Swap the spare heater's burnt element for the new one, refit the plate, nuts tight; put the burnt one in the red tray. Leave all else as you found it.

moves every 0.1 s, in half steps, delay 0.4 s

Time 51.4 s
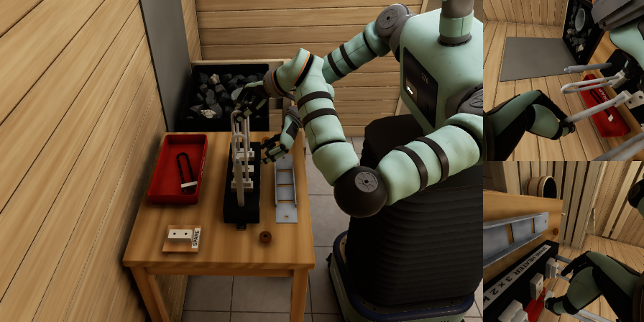C541 R508672452419558505494500400029t512511604i512567605m506537562e552671540 L494640451437571468545500411000t513467605i515460604m506463553e551632379

R496498502
hold
Lt504484494
hold
hold
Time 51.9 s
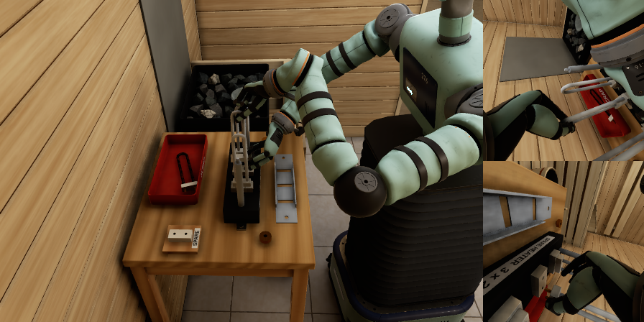C541 R499675451418558505494500400029t512511604i512567605m506537562e550669540 L494640451437571468545500411000t513467605i515460604m506463553e551632379

R502498498
hold
hold
hold
R498494500t500505500i500495500
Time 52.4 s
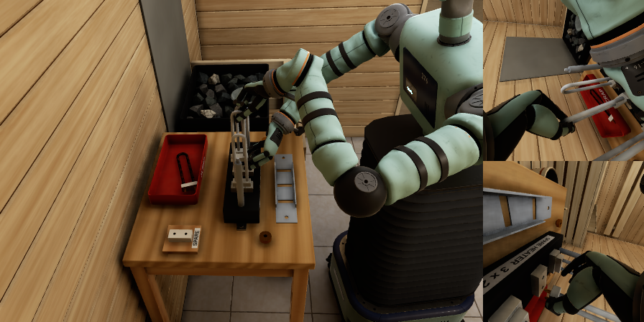C541 R499675451418558505494500400029t512511604i512567605m506537562e550669540 L494640451437571468545500411000t513467605i515460604m506463553e551632378

R494492502
R496494502i500495500
Rt500504500i500495500
Rt500504500i500496500
Ri500495500
Rt500504500i500496500 Lt503484494
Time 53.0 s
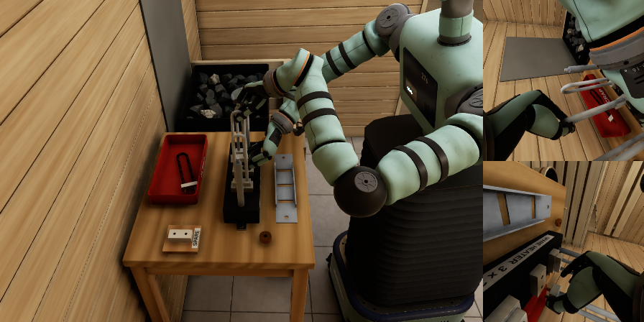C541 R499674450418558505494500400024t512514604i512564605m506537562e549668539 L494640451437571468545500411000t513467605i515460604m506463553e551632379

Rt500504500i500496500
Rt500504500i500495500
Rt500504500
Rt500504500i500495500
Rt500504500i500495500
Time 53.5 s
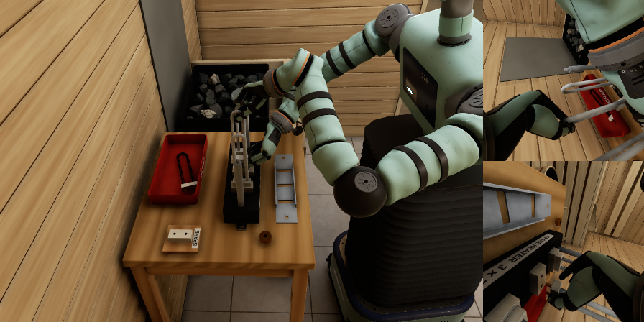C541 R498674450418558505494500400016t512518604i513558605m506537562e549668539 L494640451437571468545500411000t513467605i515460604m506463553e551632379

Rt500504500i501495500
Rt500502499i500497499
R504498500t501507498i501494497m500500499 L504496498
R508498500502504500500t501512497i502490496m500500497 L506498498500504500500
R510498498502508498500t501512496i502489496 L508500498500508500500
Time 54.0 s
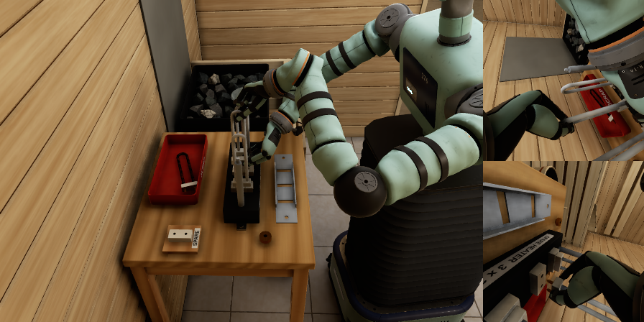C541 R498674450418558505494500400008t513523605i513552606m506537562e549668539 L494640451437571468545500411000t512467605i515460604m506463553e551632379

R508502498502508498500t501512497m500500497 L508504498500508500500
R506508498m500500497 L508506498
R504508500 L504508500t505484494
R502508502m500500497 L502508502
R502510502 L502510502
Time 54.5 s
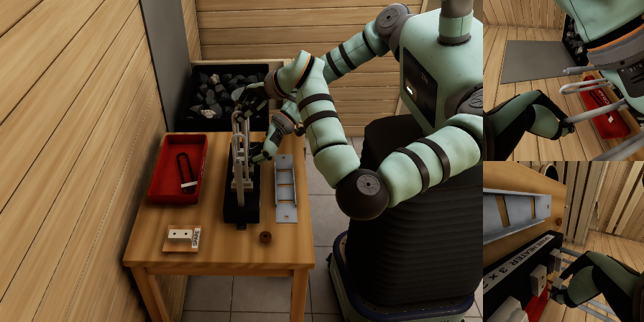C541 R499675450419558509490501400006t513525604i513550605m506537559e550669538 L495641451436571470542500409000t512467605i515460604m506463553e552632377

R504512500 L504510500
R502510500m500500498 L504510500
R502508500 L502508500
L502504502
R502500502
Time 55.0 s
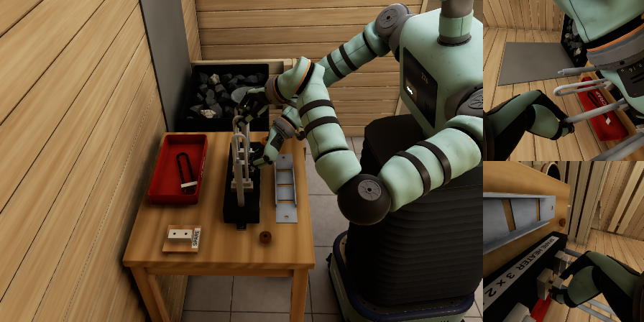C541 R500678450419559510489502401006t513525604i513550605m506537555e551671537 L495644451436571471541499409000t512467605i515460604m506463553e553635376

hold
L502498500
R502498500
hold
Rt501507498i501493498 Lt503490497i501506498
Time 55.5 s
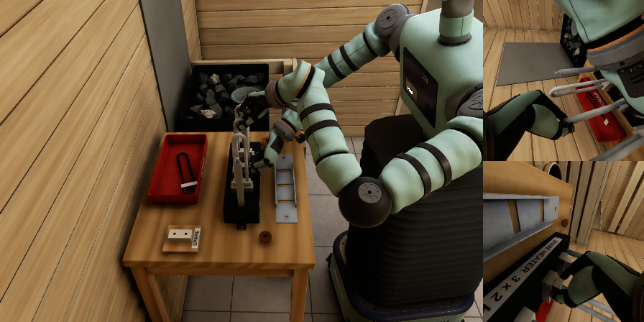C541 R500680450419558510489501401006t512525604i513551605m506537554e552672538 L496646451436571471541500409000t512467605i515460604m506463553e553636376

Rt500501500i500499500 Lt500498500i500501500
R502496500t500499500i500501500 L502496500t500501500i500499500
R502494500t500499500i500501500 Lt500501500i499498501
R508492500t500498500i500502500 Lt501501500
R524488500t500497500i500502500 Lt501502499i500497501
R542486499500502500500t500493500i500508500m500500502 L508490500t501506500i499490501m500501503
R558486499498504498500t501488500i500513500m500498503 L520478500t500511499i498484500m500500505
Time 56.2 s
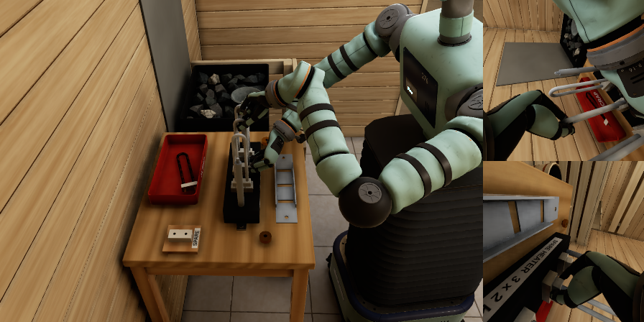C541 R500680450419559510489502401008t512524604i513552605m506537554e552672538 L496646450436571471541499409000t512470605i515460605m506463553e553636376

R564486503490510492500t501484500i500518500m500500505 L534470497504498498500t500515500i498478498m500500505
R554486511478520482500t501482500i500519500m499500505 L550470487510492492500t500518500i499480498m500500505
R540490517468530473500t500487500i500514500m499501505 L556480477520482484500t500519500i500481499m500500502
R526494520464534471500 L553502469530474479500t500519500i500484501m500500504
R518496522464536471500m500500502e542534481 L549522463536470475500i500488500
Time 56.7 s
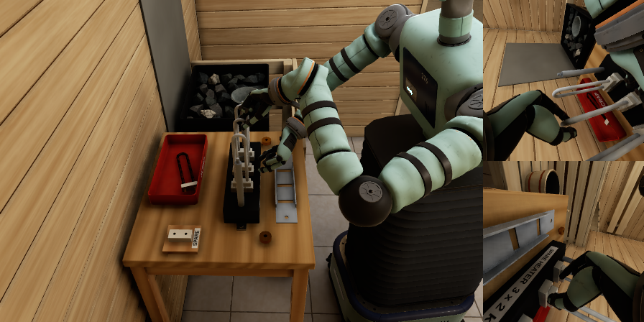C541 R510678450421560510487500401022t513515605i513563605m506536556e555675536 L498643450436571471541500409008t512477605i513449607m506463557e553635376

R514498522467534469500e540528481 L547528459540468473500t500506499i500493500
R510498524467534469500m500500501e528518492 L545528459541468471500t500500499
R510498524466536471500e516508504 L541530463539468471500
R510498524464536471500e512508508 L533536469538468473500
R510498526464534471500e508506512 L524542472538468473500
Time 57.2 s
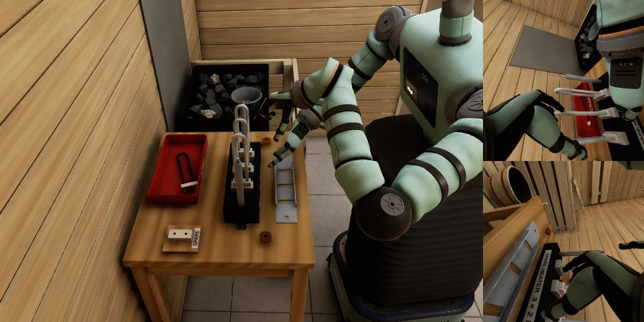C541 R519677455442581509456478413046t513499605i513579606m505537562e567686531 L513644443455587481560513421047t512502605i512422605m506463562e558634367

R508500526464534471500e516510506 L516548476541468471500
R508500526464534471500e518510508 L508554482540468473500
R510502524466534471500e514506512 L502558484538468475500
R510504524466534471500e516506514 L500560488538470473500
R510508524464534471500e528514506 L498564488538470473500
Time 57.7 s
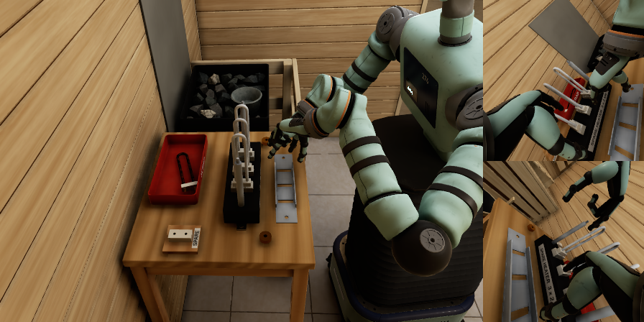C541 R522678461468595493424470442046t513499605i513579606m505537562e572689532 L522655434482598507585519450047t512501604i512420605m506463562e572641354

R508516524465534469500e530512513 L500570488536470475500
R504526518466532471500e532512517 L500574490530474479500
R502536512470530475500e540514511 L500570496518484488500
R500540508476524480500 L502562500508494496500
R498532504482518486500 L502546502
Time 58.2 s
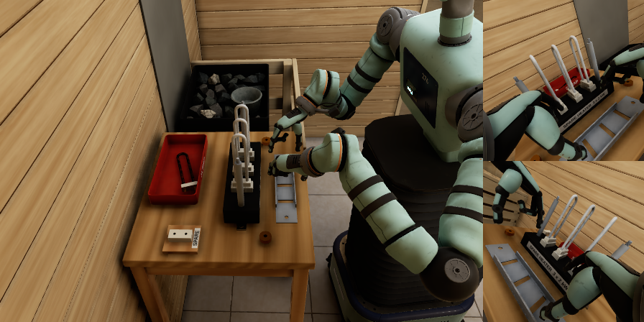C541 R525680467489594467404482479046t513499605i513579606m505537562e579692534 L523673431501591542598507484047t512501604i512420605m506463562e586656351

R500522502488512492500 L502530502
R502510502 L502512502
hold
R502496502500500500500
hold
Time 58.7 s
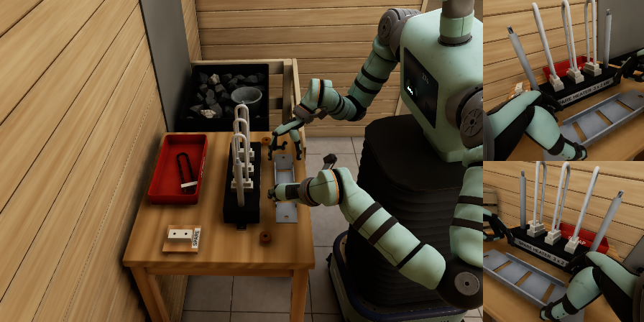C541 R525689468497585448400499504046t513499605i513579606m505537562e589696536 L523690430503585553600500494047t512501604i512420605m506463562e596668353

hold
R500512502t500504500i500496500 L502510502500498500500t500494500i500504500
R500526502500498500500 L502520502t500493500i500505500
R500524502t500504500i500496500 L502518502i500505500
R502514500t500504500i500496500 L500512502t500494500i500505500
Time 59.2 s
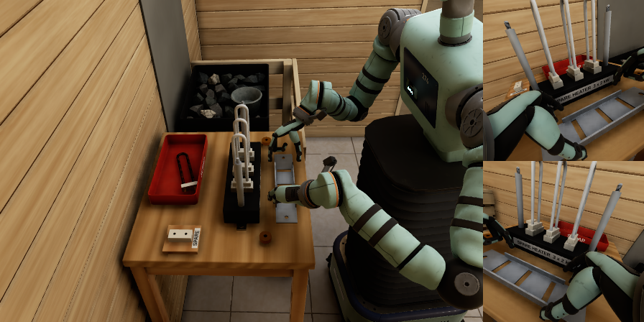C541 R525690469497585447400500505046t513499605i513579606m505537562e590696536 L523691430503585553600500494047t512501604i512420605m506463562e597669354

R502506500t500504500i500496500 L500506502t500495500i500505500
Rt500504500i500496500 Li500505500
Rt500503500i500496500 Lt500502500i500505500
Rt500503500i500496500 Lt501496500
Rt500502500i500498500 Lt501487499i501512499m500500498
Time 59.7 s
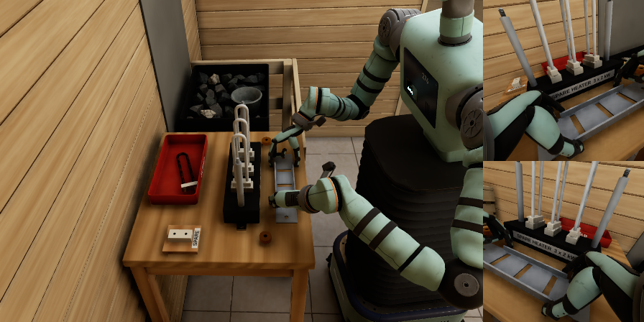C541 R525695469498585447400500505039t513504605i513574606m505537562e592697539 L523695430503585553600500495036t512494604i512427605m506463562e598671355

Rt500510500i500490500m500500498 Lt501478498i502518498m500500497
Rt501518498i501482498m500500497 Lt501478497i502519497
Rt501520498i501480497 Lt501477497i502522497m500500497
R502498502t501521497i502479496m500500497 Lm500500497
Rt501521497
Rm500500497 Li502522496m500500497
hold
R502496500 L502494502
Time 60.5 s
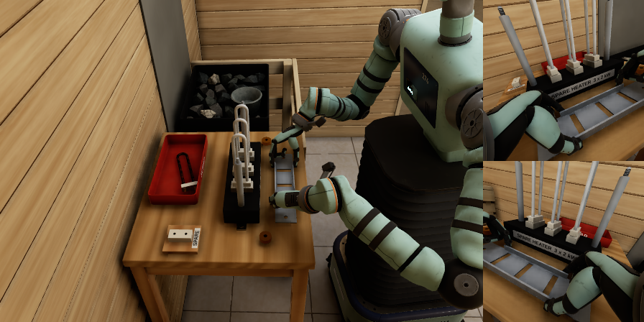C541 R524696468498585447400500505032t513508605i512569606m505537560e592697539 L523696430503585553600500495032t513491604i513430605m506463559e598671355

R502486500t501522497m500500498 L502486502m500500498
R502474502 L502474500
R500458502 L502458500
R500444502m500500498e458488491 L502442502m500499498
R500424502e438480491 L498424502
R496406502e424472483 L496406502
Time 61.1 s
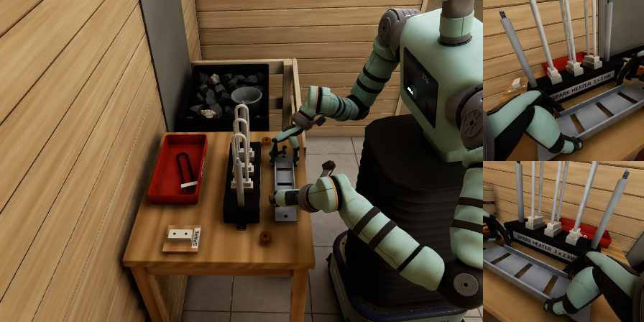C541 R525694468498585447400500505032t513508605i513569605m505537556e592697539 L522694430503585553600500495032t512491604i513431605m506463555e598671355

R492396502m500501499e412460476 L492394502
R488390502e400444480 L488390502
R484388502e398434478 L482388502500502500500
R478388504e392412502 L478390504
R476392504e389386540 L476394504
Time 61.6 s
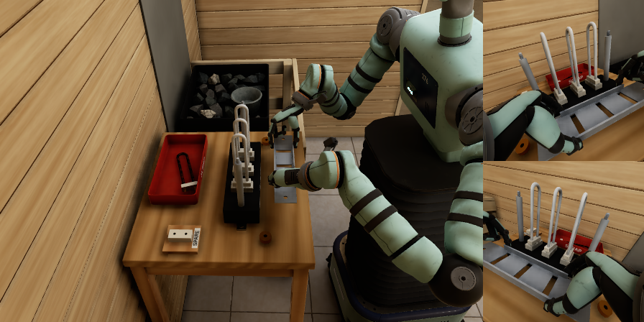C541 R524675469498585447400500505032t513508605i513569605m505537553e579693535 L522674430502585553600500495032t513491605i513431605m506462552e591662351

R472398504e403372554 L472398504
R460414505 L458414505
R444432507 L444434505
R434458505 L432458505
R432482505500502500500e497502466 L430480505
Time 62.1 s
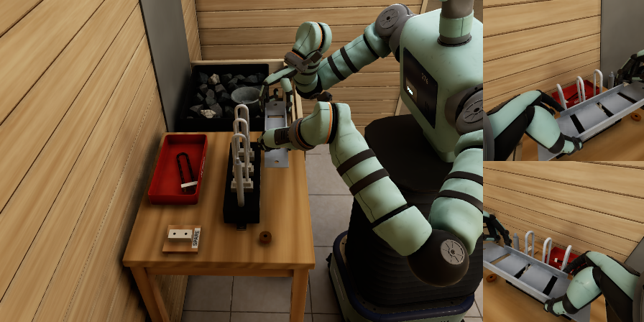C541 R517646469497585447400500505032t512508605i513569605m505538553e551671535 L515645431503585553600500494032t512491605i513431605m506462552e577642350

R444500505 L444500503
R464510503 L464510503
R484510502 L484510502
R496506502 L496506502
hold
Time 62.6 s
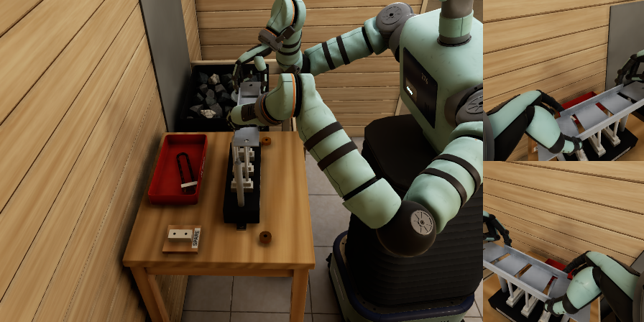C541 R500633470498585447400501505032t512508605i513569605m505538553e541655535 L498633432504585553600499494032t513491605i513431605m506462552e565633358

hold
hold
R502498500 L502500498e498510506
R504502498 L502504498500500498500
R504510500 L502512498
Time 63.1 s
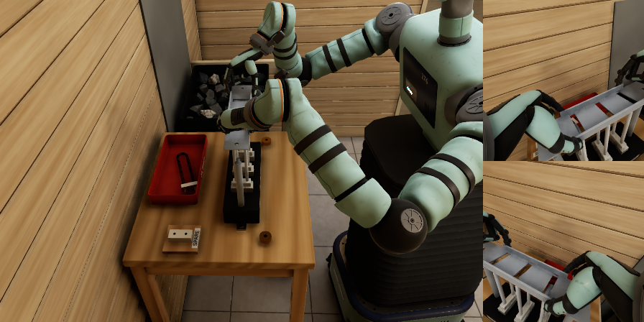C541 R496636470498585447400501505032t512508605i513569605m505538553e542657533 L494636432503585553600500494032t513491605i513431605m506462552e563635361

R504516500 L504518500
R502522502 L502522502
R502524502 L502524502
R502520502 L504522500
R504516500 L504516500
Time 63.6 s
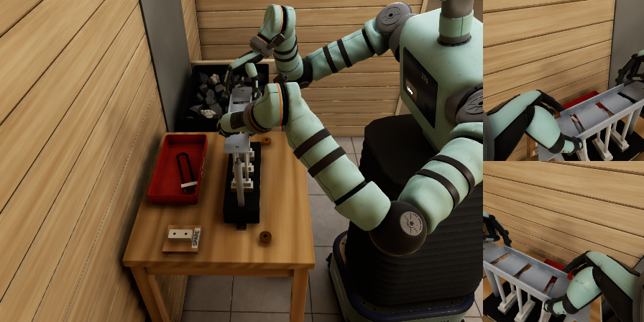C541 R496638470498585447400501506032t512508605i513569605m505538553e542659533 L494638431504585553600499494032t513491605i513431605m506462552e563636361

R504514502 L502514502
R502512502e508514494 L502512502
R502512502 L502510500
R502510502 L502510500
R502506502 L502508502
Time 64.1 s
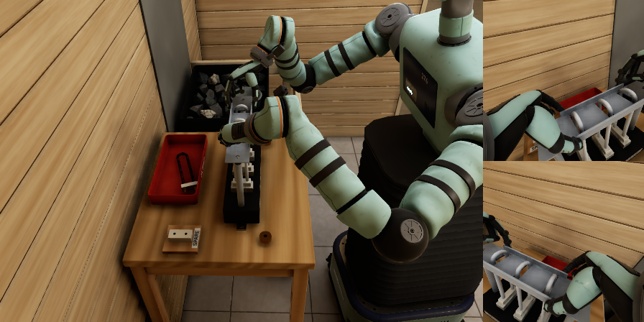C541 R496644470498585447400501505032t512508605i513569605m505538553e545664533 L494645431504585553600499494032t513491605i513431605m506462552e565641361

R504502500
R504500500 L504498500
hold
hold
hold
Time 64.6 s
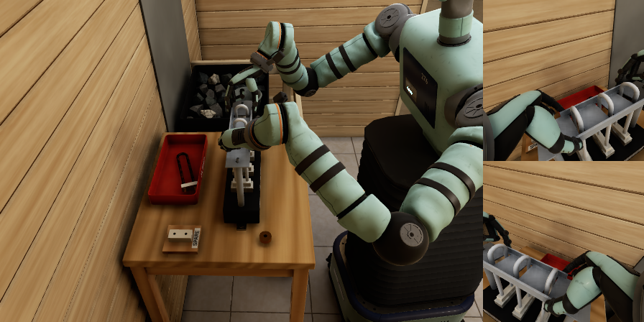C541 R496648470498585447400501506032t512508605i513569605m505538553e547667533 L494648432504585553600499494032t513491605i513431605m506462552e565643361

R502496502t501511499i501489499 Lt501488499i501511499
Rt499500500i500500501 Lt499500500i500501500
R502494502t500499500i500501500 L502496502t500501500i500499500
R502492504t500499500i500501500 L502492498t500502500i500499500
R504486516t500498500i500501499 L502486484t500502500i500498500
R505480534500498500500t500498500i500502500 L501480468t500502500i500498500
R509482556504494500500t500497500i500503500 L503480448496506502500t500503500i500497500
R511490572510488500500t500499500i500503500m500499502 L505486432490512502500m500501504
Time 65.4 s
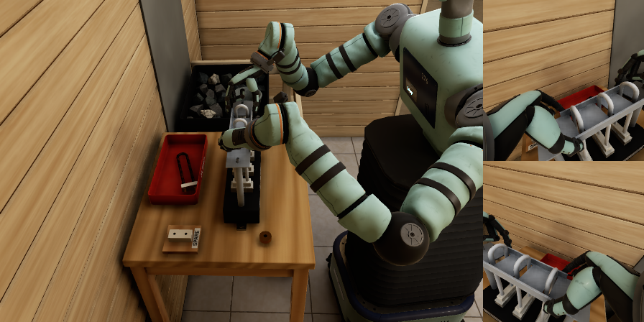C541 R496648470498585447400501506035t512506605i513571606m505538553e547667533 L495648431504585553600499494035t513493605i513429605m506462552e566643361

R517510578520478502500m500499506e515502554 L507508426482522504500t500501500m500502506e520500480
R521532576528468502500m500498506e525514550 L511532428472532508500m500501507e520510486
R527550558530466505500m500499506e531524539 L519550442468534509500m500500505e520518488
R531562541532466507500m500500504e536534525 L527562460470534509500m500500504
R538574521532464509500m500501503e542544509 L534572479470536511500
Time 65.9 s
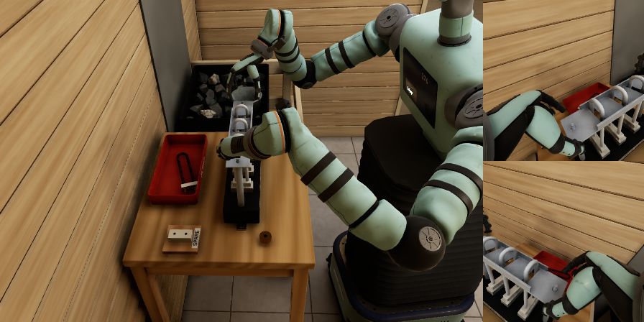C541 R498645483501588452400500499039t512504605i513574605m505537554e548665542 L495645418506587548599500488040t513496605i513426605m506463554e569640356

R540582505532464511500e548550497 L538580491470534515500
R542584497532466511500e552552491 L540586499470534515500
R540584497528470510500 L538586501472532514500
R528578498520478506500 L528580500480522510500
R514570500510488504500 L514570500490512504500
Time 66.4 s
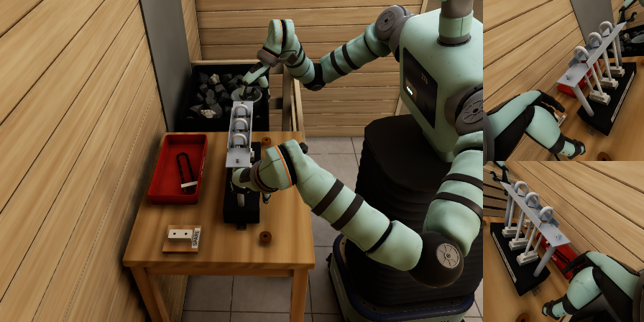C541 R506663496505598480406498466039t512504605i513575605m505536561e557673551 L501663405507598519590502456039t513496605i513425605m506464561e577646352

R506552502504496502500 L506552502
R502534500 L502534502
R502516500 L502514502m500500501
hold
hold
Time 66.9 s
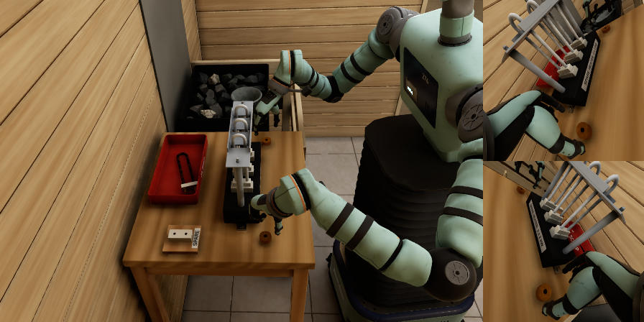C541 R513685496500600500415500447039t512504605i513575605m505537562e572685550 L508685404501600500578500438039t513496605i513425605m506464562e586658352

hold
L502496500500500502500
R500498502t500501500i500497500 L502500500t500498500i500503500
R500508502t500503500i500495500e506506492 L502510500t500496500i500505500
R502520500i500495500 L502520502
R502524500t501503500i500495500 L502524502t500496500i500505500
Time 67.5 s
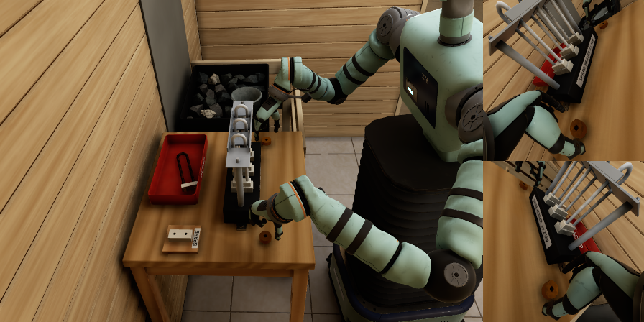C541 R514689496500600500415500447039t512504605i513575605m505537562e576687550 L508688404500600500578500438039t513496605i513425605m506464563e587660353

R502520502t500503500i500495500 L502522500t500497500i500505500
R502514502t500503500i500495500 L504516502t500497500i500505500
R502508500t500503500i500495500 L502508502t500496500i500505500
R502504500t500504500i500495500 L502502500t500496500i500505500
Rt500504500i500495500 Lt500496500i500505500
